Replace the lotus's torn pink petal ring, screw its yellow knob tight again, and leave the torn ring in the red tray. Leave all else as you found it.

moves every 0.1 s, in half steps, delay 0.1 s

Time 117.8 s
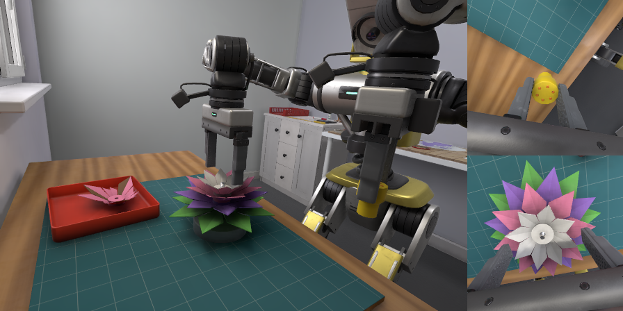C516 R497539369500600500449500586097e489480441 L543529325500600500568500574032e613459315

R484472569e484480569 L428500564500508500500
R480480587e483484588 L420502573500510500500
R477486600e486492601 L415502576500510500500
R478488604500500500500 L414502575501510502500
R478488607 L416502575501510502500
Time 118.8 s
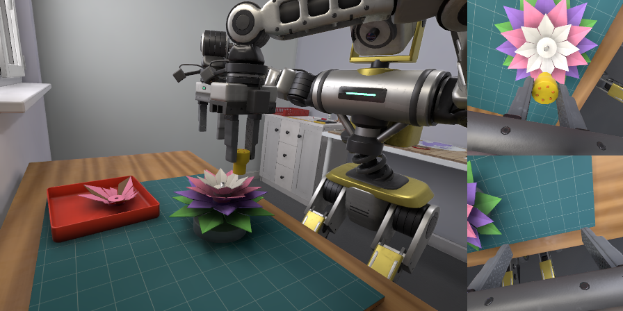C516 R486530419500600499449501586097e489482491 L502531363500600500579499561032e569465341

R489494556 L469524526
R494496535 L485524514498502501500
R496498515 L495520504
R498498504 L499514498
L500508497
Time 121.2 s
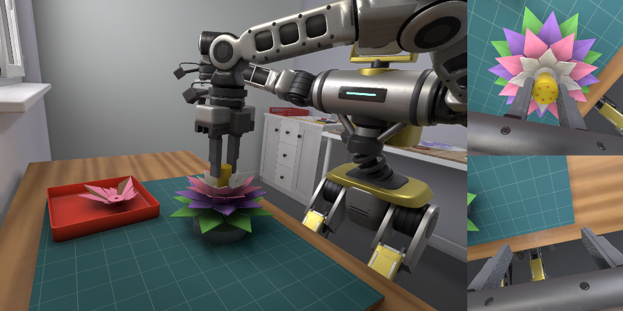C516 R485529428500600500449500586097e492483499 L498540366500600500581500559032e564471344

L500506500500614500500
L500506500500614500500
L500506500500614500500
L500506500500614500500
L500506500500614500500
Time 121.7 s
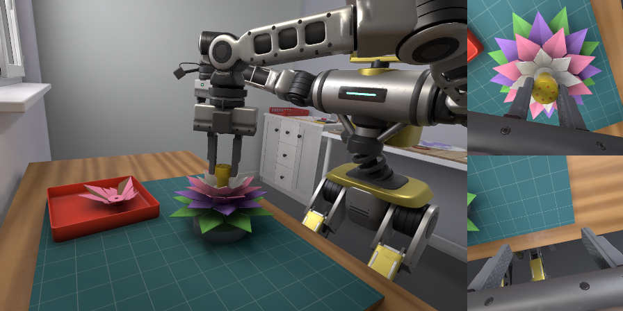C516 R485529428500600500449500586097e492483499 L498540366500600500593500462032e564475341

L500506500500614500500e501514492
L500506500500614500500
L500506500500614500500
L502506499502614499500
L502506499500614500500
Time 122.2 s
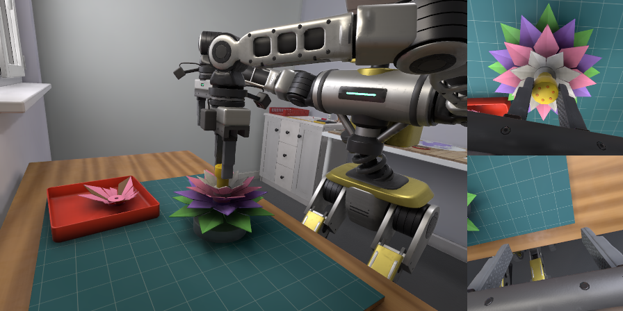C516 R485529428500600500449500586097e492483499 L498540366500600500516500401032e564479339

L502506499500614500500
L500506500500614500500
L500506500500612500500
L502506499500612500500e498508497
L502506499500614500500
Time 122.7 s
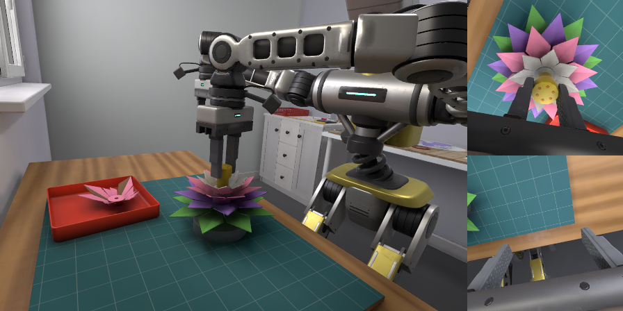C516 R485529428500600500449500586097e492483499 L498540366500600500424500435032e564482338

L502506499500614500500
L502506499500614500500
L500504500500614500500
L500504500500614500500
L500504500500614500500
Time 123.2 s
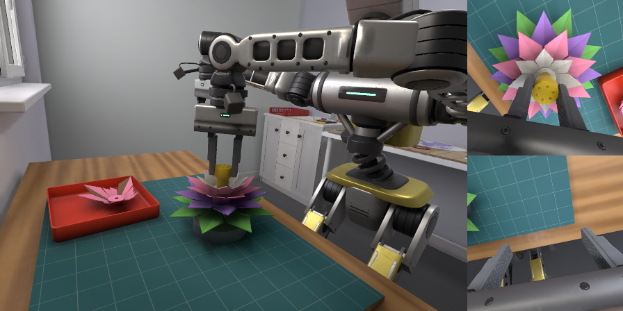C516 R485529428500600500449500586097e492483499 L498541367500600500405500531032e564484337

L502504499500614500500
L502502499500614500500
L500502500500614500500
L500502500500614500500
L500500500500604500510
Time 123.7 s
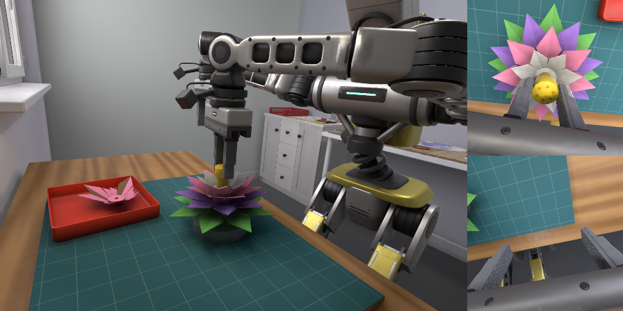C516 R485529428500600500449500586097e492483499 L498541366500600500478500597032e563487337

L500500500500566500509
hold
L500500500500504500500
hold
hold
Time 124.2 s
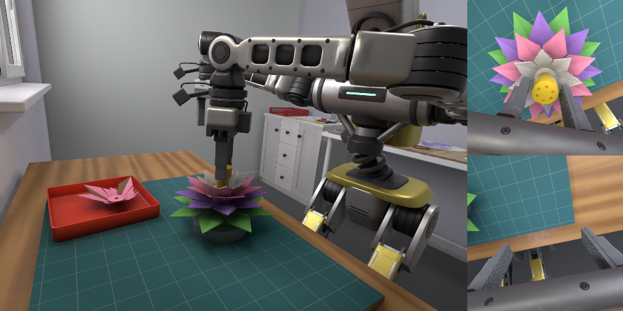C516 R485529428500600500449500586097e492483499 L498541366500600500517500598041e563488337

L500500500500454500500e503490500
L500500500500408500500
L500500500498390501500
L500500500500390500500
L500500500500388500500
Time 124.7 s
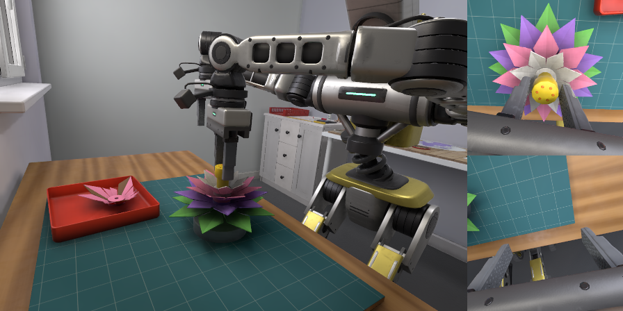C516 R485529428500600500449500586097e492483499 L498541367500600500448500585041e564486337

L500500500500388500500
L500500500500388500500
L500500500500388500500
L500500500500388500500
L500500500500388500500
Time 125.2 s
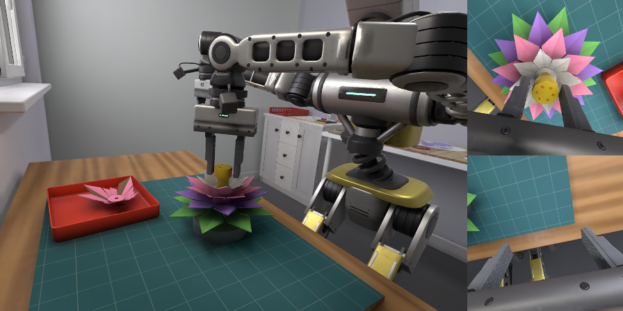C516 R485529428500600500449500586097e492483499 L498541367500600500400500499041e564484338

L500500500500388500500e502484503
L500500500500388500500
L500500500500388500500
L500500500500390500500
L500498500500390500500
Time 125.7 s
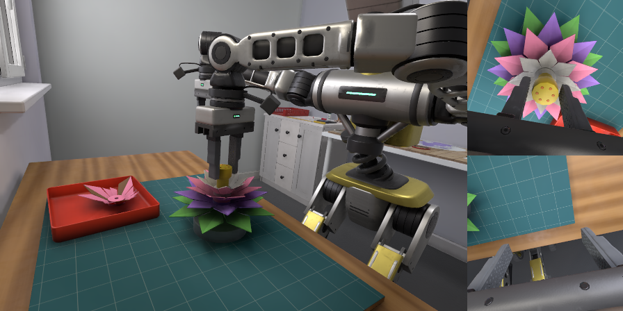C516 R485529428500600500449500586097e492483499 L498541366500600500448500414041e564481339

L500500500500388500500
L500500500500388500500
L500500500500388500500
L500500500500388500500e500484507
L501500502500388500500
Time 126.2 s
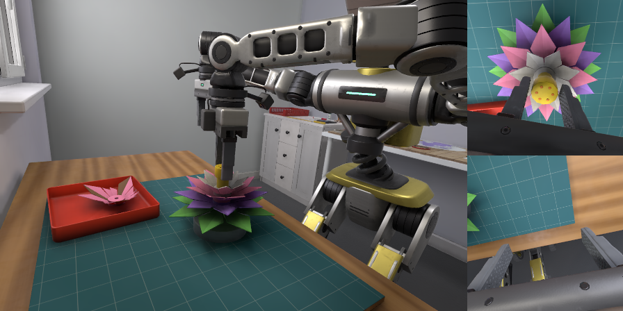C516 R485529428500600500449500586097e492483499 L498541366500600500546500411041e564477340

L500500500500388500500
R500500500 L500500500500388500500
L500500500500388500500
L500500500500388500500
L500500500500390500500e500480513
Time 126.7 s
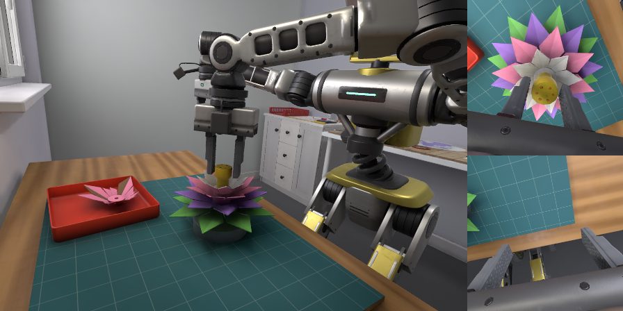C516 R485529428500600500449500586097e492483499 L498541366500600500600500494041e565474342

L500500500500390500500
L500500500500388500500
L500500500502396499500
L500500500502434499500
L500500500500474500500
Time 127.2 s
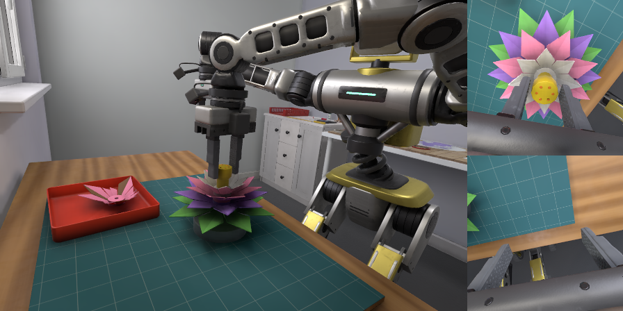C516 R485529428500600500449500586097e492483499 L498541367500600500570500571041e565470344

hold
L500500500500500500460
hold
hold
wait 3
L500502500500518500500
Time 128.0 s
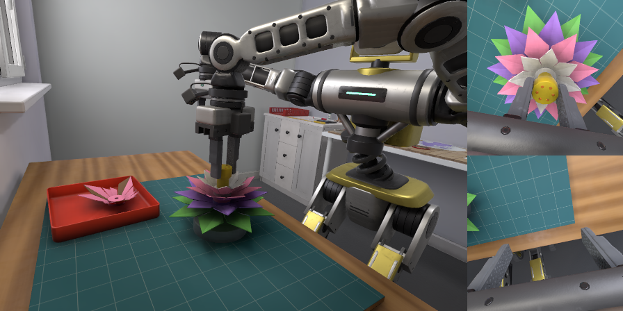C516 R485529428500600500449500586097e492483499 L498541366500600500566500575032e565469345

L500504500500538500500
L500506500500568500500
L500506500500594500500
L500506500500606500500
L500506500500610500500
